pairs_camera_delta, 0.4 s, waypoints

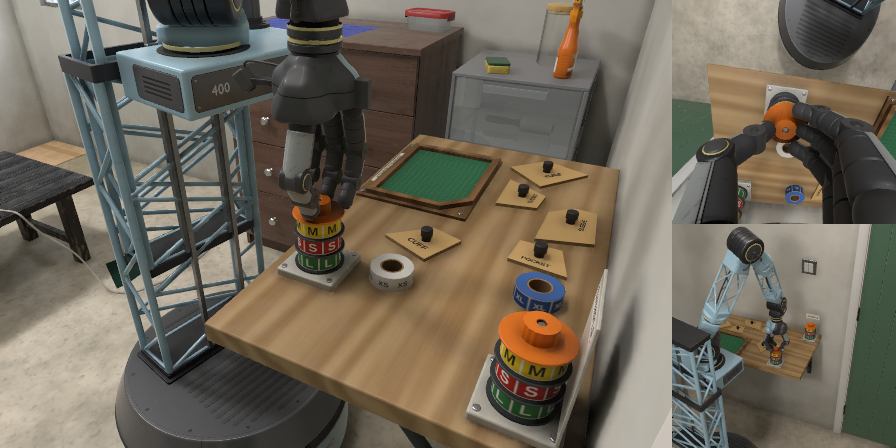R -23 -37 623, 0 86 52, 40 -47 78, 26, tips 0 -23 175, 30 19 176, 0 26 178, -30 18 176. Camera 400, 0 -86 -51

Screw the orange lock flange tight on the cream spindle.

position x=-1 y=-1 z=+2 rotation rx=-0.2 ry=+41.1 rz=+24.6 grip=-15 thumb thumb_x=+0 thumb_y=+8 thumb_z=-2 index index_x=+0 index_y=+1 index_z=+0 middle middle_x=+0 middle_y=-6 middle_z=-2 ring ring_x=+0 ring_y=+0 ring_z=+0
